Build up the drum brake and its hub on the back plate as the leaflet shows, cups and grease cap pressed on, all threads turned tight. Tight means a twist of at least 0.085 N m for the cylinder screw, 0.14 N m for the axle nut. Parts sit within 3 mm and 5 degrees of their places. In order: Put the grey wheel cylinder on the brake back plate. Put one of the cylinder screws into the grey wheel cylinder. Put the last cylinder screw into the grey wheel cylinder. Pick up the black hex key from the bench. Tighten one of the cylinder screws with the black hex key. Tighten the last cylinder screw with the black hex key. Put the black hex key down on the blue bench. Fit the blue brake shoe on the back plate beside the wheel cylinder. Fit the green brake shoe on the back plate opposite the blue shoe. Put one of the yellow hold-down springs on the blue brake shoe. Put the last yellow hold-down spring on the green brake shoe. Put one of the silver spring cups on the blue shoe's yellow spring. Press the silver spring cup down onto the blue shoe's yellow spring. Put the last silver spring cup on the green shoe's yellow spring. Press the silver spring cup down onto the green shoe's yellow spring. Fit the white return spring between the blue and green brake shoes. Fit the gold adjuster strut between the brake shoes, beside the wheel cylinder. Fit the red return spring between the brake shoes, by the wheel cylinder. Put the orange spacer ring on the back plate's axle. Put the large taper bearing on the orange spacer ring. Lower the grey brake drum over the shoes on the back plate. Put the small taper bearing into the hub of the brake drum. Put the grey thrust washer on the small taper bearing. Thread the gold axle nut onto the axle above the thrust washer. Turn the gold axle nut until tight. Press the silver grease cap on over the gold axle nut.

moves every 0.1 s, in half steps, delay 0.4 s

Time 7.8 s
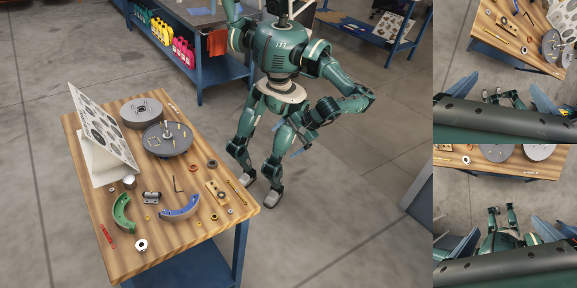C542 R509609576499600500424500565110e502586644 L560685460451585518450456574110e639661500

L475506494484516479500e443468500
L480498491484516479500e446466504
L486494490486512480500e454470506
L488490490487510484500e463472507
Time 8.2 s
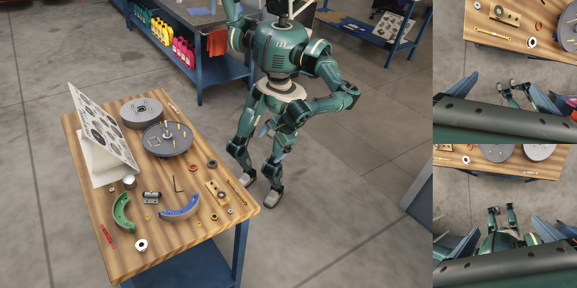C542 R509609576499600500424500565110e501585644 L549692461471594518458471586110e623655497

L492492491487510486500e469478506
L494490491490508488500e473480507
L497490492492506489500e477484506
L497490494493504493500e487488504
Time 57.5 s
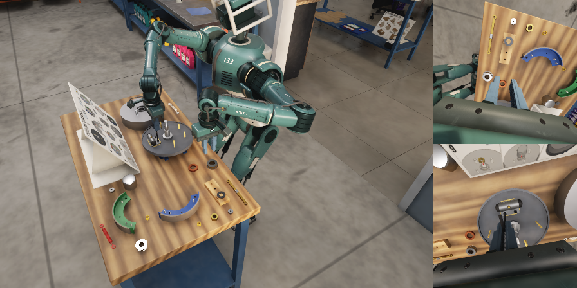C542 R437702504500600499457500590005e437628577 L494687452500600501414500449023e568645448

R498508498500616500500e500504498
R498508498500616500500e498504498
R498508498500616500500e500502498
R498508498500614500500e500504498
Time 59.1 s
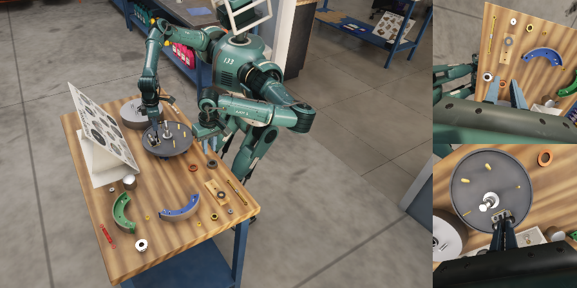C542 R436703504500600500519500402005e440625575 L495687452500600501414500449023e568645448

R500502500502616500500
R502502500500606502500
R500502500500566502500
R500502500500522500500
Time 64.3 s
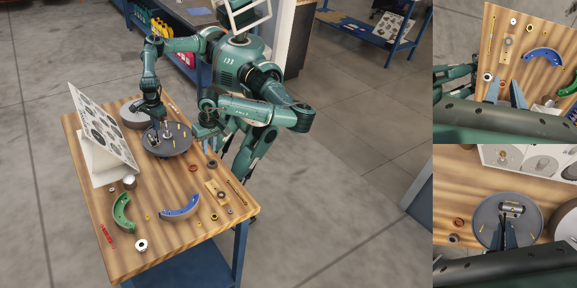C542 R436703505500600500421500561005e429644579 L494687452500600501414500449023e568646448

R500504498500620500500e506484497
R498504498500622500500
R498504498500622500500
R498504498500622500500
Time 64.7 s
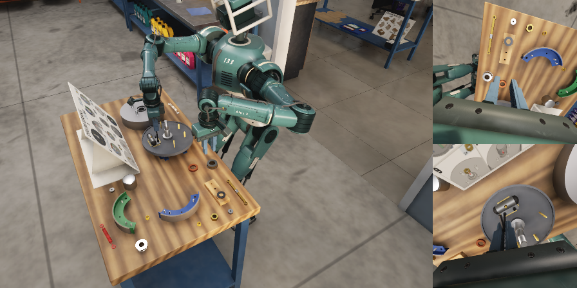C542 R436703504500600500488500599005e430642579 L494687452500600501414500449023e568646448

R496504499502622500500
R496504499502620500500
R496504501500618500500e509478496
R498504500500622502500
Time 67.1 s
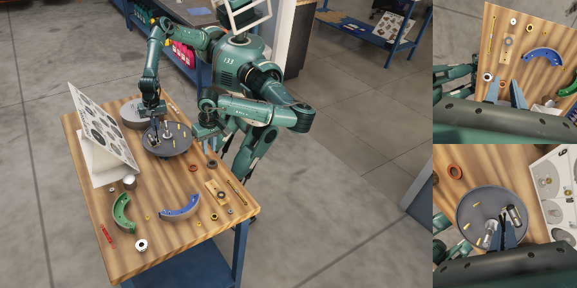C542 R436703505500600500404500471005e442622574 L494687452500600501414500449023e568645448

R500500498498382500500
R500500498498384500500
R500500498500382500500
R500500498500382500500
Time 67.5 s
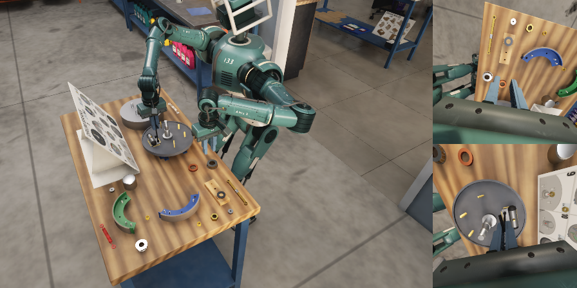C542 R436702505500600500422501437005e440624576 L494687452500600501414500449023e568645448

R500500498498380500500e491514504
R500500498498382500500
R502500498500382500500
R502500498500382500500
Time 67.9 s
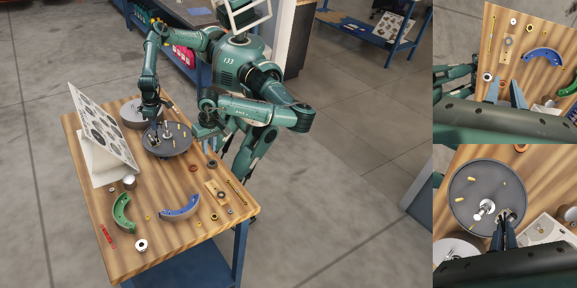C542 R435702504500600500499500400005e436629577 L494687452500600501414500449023e568645448

R502500500500380500500
R502500500500384500500
R502502500500382500500
R502502500498382500500
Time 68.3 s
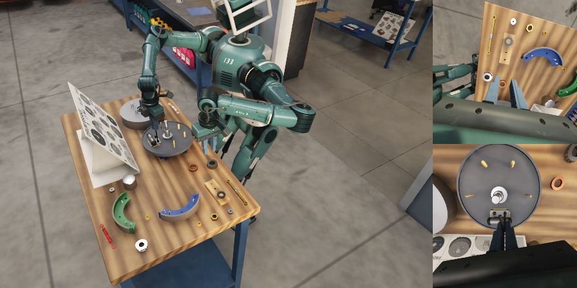C542 R435702504500600500576500436005e434633577 L494687452500600501414500449023e568645448

R502500502498382500500
R502500502500382500500e496508501
R502500500500380500500
R502500500500380500500
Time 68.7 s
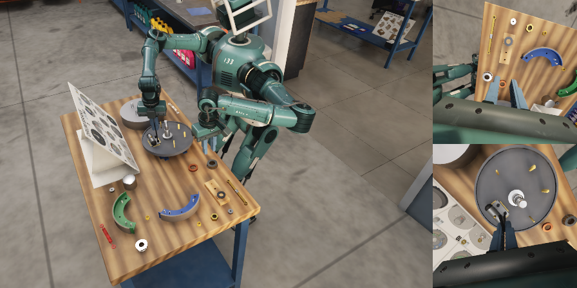C542 R436702504500600500598500518005e432637578 L494687452500600501414500449023e568645448

R500500502500382500500
R501500504500382500500
R500500502500380500500
R500500502500382500500
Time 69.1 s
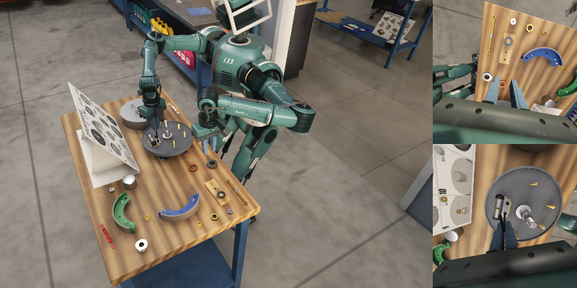C542 R436702504500600500548501588005e431640578 L494687452500600501414500449023e568645448

R500500502500390500500
R500500502500428500500
hold
R500500500500496500500
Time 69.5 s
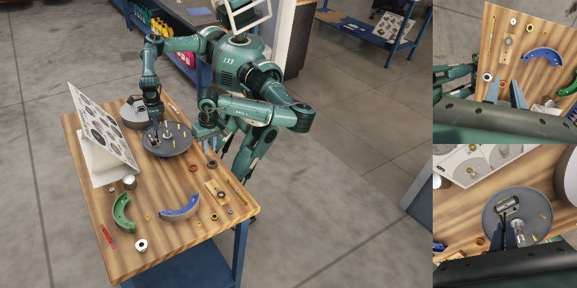C542 R436702504500600500463500593005e429643579 L494687452500600501414500449023e568645448

hold
hold
R500502500
R500504500
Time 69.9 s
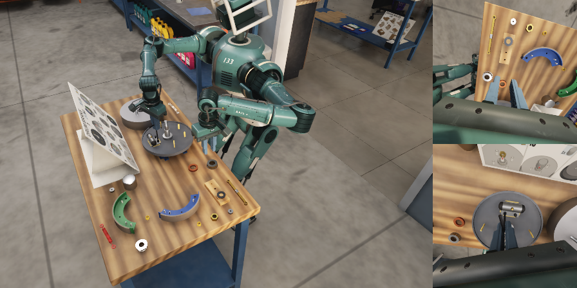C542 R436702505500600500421500561005e429645579 L494687452500600501414500449023e568645448

R500506500
R500506500
R500506500
R500508500
R500508500
hold
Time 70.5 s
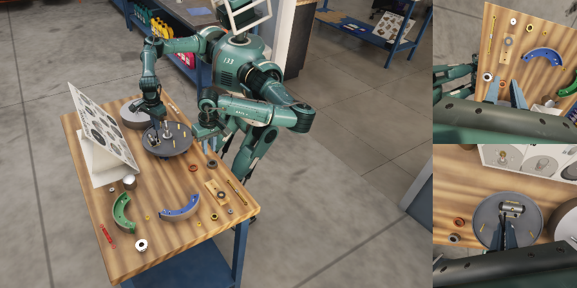C542 R436703505500600500421500561005e429645579 L494687452500600501414500449023e568645448

hold
R500504498500550500500e504490497
R500504498500598500500
R500504498500618500500
R500504498500618500500
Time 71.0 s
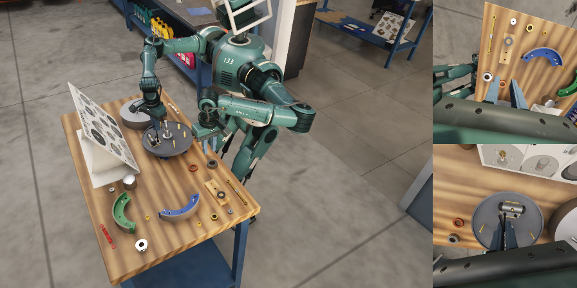C542 R436703505500600500421500562005e429645579 L494687452500600501414500449023e568645448

R499504496500620500500
R499504496502620500500
R497504496500620500500e507484495
R498504498500622500500
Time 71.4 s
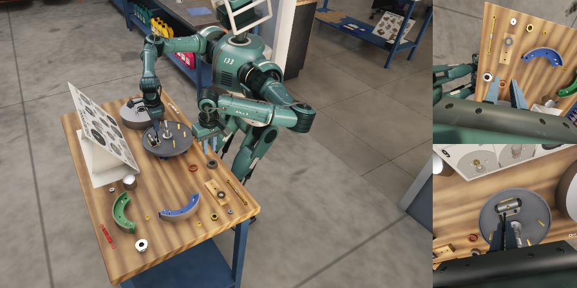C542 R436703504500600500467500594005e429643579 L495687452500600501414500449023e568645448

R498504498500622500500
R498504498500622502500
R498504498500622502500
R496504501500620500500
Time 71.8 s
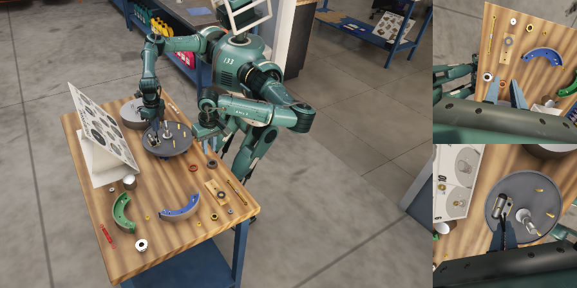C542 R436703504500600500551500586005e431641578 L494687452500600501414500449023e568645448

R496504501500622500500e508480499
R496504501500620500500
R498504500502618502500
R498504500502620502500
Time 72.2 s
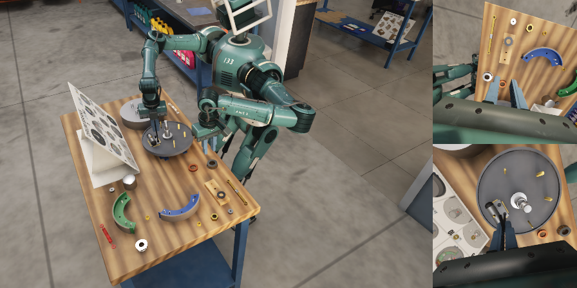C542 R436703504500600500599500514005e432638578 L495687452500600501414500449023e568645448

R498504502500620502500
R498504502500622500500
R498504502500622500500e515476495
R498504502502620500500
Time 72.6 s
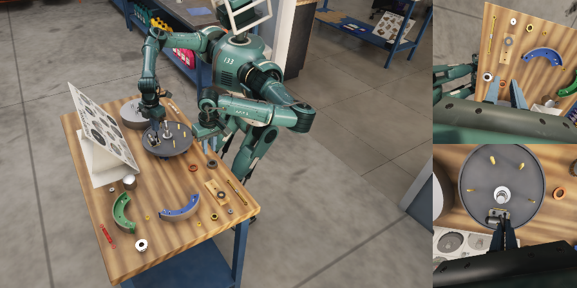C542 R436703504500600500573500432005e433634577 L495687452500600501414500449023e568645448

R500504502502618502500
R500504502502620502500
R500502500502622502500
R500502500502614500500
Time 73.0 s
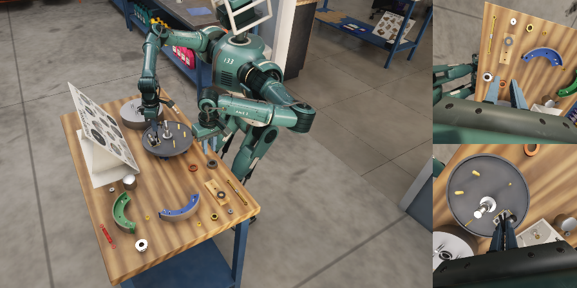C542 R435704504501600500493500400005e436630577 L494687452500600501414500449023e568645448

R500502500500570500500
hold
hold
R498502500
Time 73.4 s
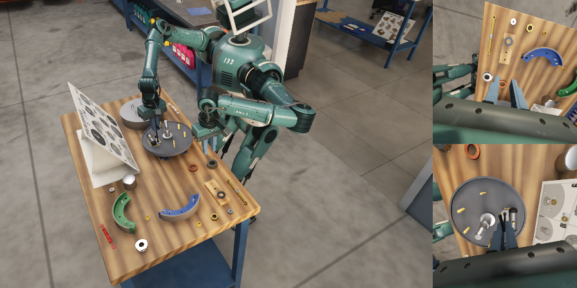C542 R436704505500600500418500443005e440625576 L495687452500600501414500449023e568646448

hold
R498496500500496502500
R498490500500486502500
R498490500500446502500
R498494498500404500500
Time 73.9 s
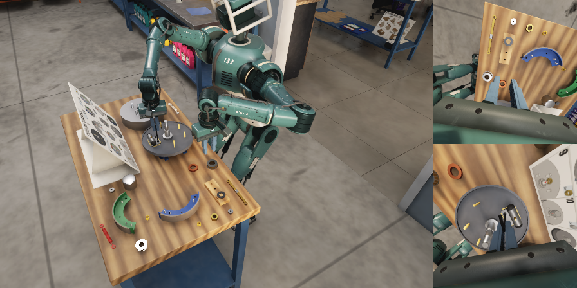C542 R436704505501600500404501471005e441623575 L494687452500600501414500449023e568645448

R500500498500384500500
R498500498500384500500
R500500498500382500500
R500500498500380500500
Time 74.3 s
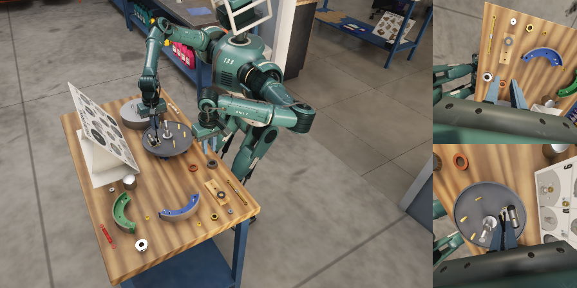C542 R436702505500600500416500445005e440623576 L494687452500600501414500449023e568646448

R500500498498382500500e489516504
R500500498498382500500
R502500498500382500500
R502502498500384500500
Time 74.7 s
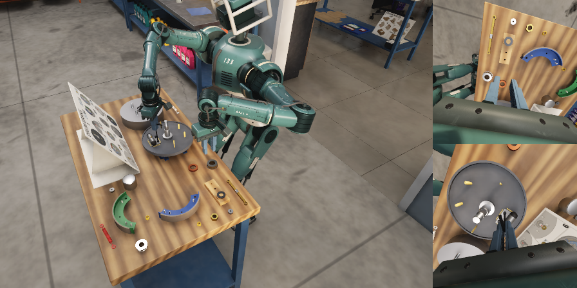C542 R435702504500600501488501401005e436629577 L494687452500600501414500449023e568645448

R500500498500382500500
R502500500500382500500
R502500500500380500500e494512501
R502502500500380500500
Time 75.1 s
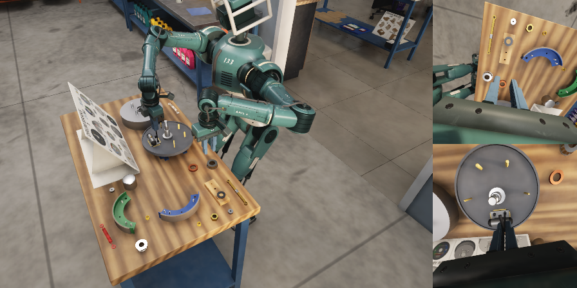C542 R435702504500600500569500428005e434633577 L494687452500600501414500449023e568646448

R502500500500382500500
R504500501500382498500
R502500502500382498500
R502500502500382500500
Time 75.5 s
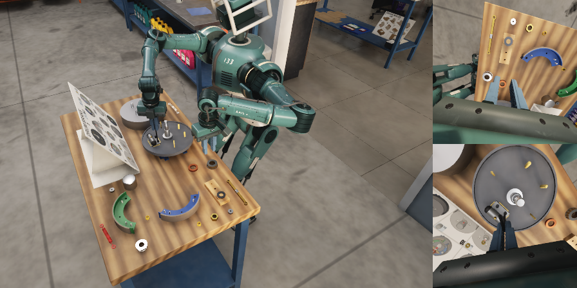C542 R436702504499600500600501508005e432637578 L494687452500600501414500449023e568645448

R500500502498380500500
R500500500498382500500e496506503
R500500502500382500500
R502500502500382500500
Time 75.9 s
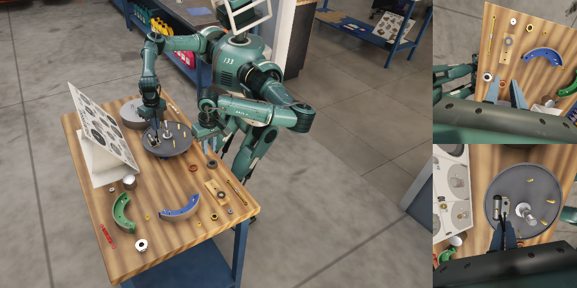C542 R436702504500600500558500582005e431640578 L494687452500600501414500449023e568645448

R500500502500380500500
R498500502500388500500
R500500502500430500500
R500500500500476500500
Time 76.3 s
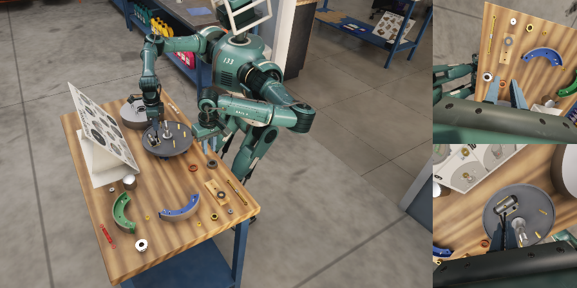C542 R436702504500600500474500597005e430642579 L494687452500600501414500449023e568645448

hold
R500500500500500500500
hold
R500502500
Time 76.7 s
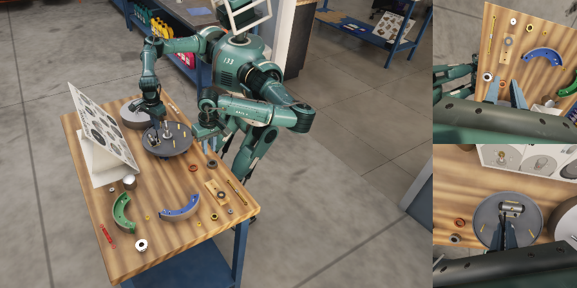C542 R436702505500600500421500562005e429645579 L494687452500600501414500449023e568645448

R500504500
R500506500
R500506500
R500506500
R500508500
R500510500
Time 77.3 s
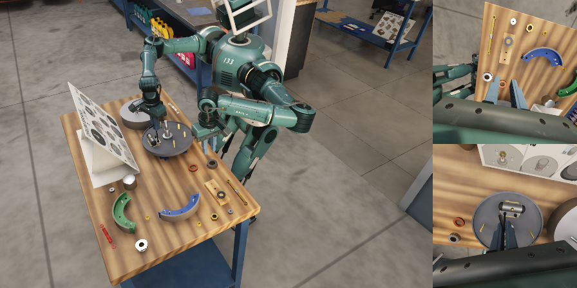C542 R436703505500600500421500562005e429645579 L494687452500600501414500449023e568645448

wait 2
R500502500
R500492500
R500480500
R500472500
R500482500
